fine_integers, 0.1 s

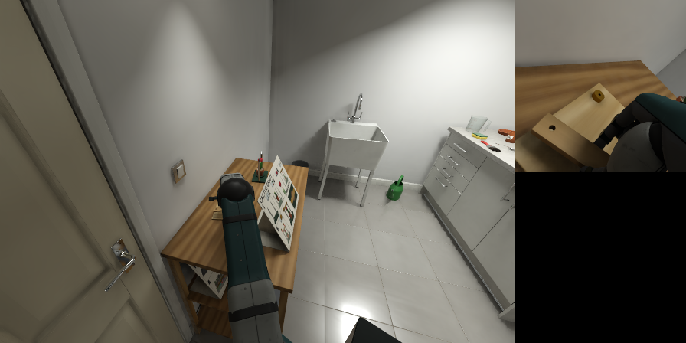R 611 -461 57, 6 6 -100, 67 -74 0, 12, tips 15 27 124, 15 65 125, 6 44 68. Base. Head -54 32. Camera -6 100 791, 51 -68 -53, -80 -59 0
61124,-46099,5673,-29016,-11174,-1240,1234,1547,2716,12392,1517,6537,12506,638,4363,6779,0,0,0,-9341,5543

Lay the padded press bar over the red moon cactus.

60091,-42442,9275,-28774,-11442,-1321,0,1629,3754,12113,1651,5627,12250,636,4362,6524,-2,1,-1,-9329,5549
